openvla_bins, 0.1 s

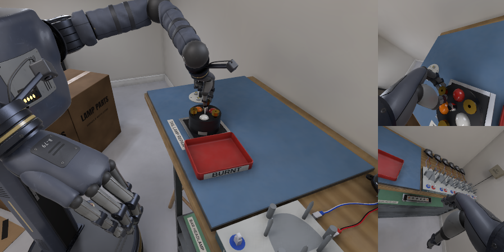R -136 117 328, -1 81 59, 98 11 -14, 96, tips 15 -12 123, 21 106 124, 4 106 125, -13 107 122, -28 104 102. L 63 -91 789, -1 82 58, -31 55 -78, 16, tips 14 -31 124, 24 -62 126, 6 -62 125, -10 -43 56, -22 -41 51. Base. Camera 497, 1 -81 -59

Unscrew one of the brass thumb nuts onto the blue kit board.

128 128 128 128 128 128 255 128 128 128 128 128 128 128 128 128 128 128 128 128 128 128 128 128 128 129 95 105 3 128 128 128 128 128 128 128 128 128 128 128 128 128 128 128 128 128 128
